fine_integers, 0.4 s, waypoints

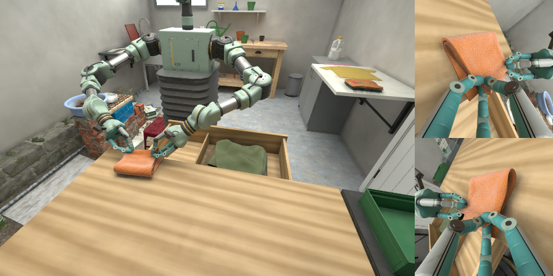R 630 -61 884, 35 80 -50, -2 -52 -85, 0, tips 0 -4 145, 9 -2 146, -4 9 147. L 626 47 884, 39 -72 -57, 5 -60 80, 2, tips 0 8 147, 8 -4 148, -8 -7 148. Base. Camera 1144 382 1358, -80 -19 -57, -24 97 1
62968,-6075,88370,-20979,2262,-3638,0,0,-398,14497,870,-211,14615,-439,913,14706,62581,4748,88378,21925,2831,4197,247,0,826,14726,847,-412,14778,-750,-666,14790,0,0,0

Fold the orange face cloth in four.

62916,-6101,88590,-20987,2266,-3634,289,0,-1148,14610,1097,240,14617,-959,594,14613,62571,4793,88610,21926,2836,4187,175,0,1040,14732,962,-518,14680,-964,-575,14695,-4,3,0
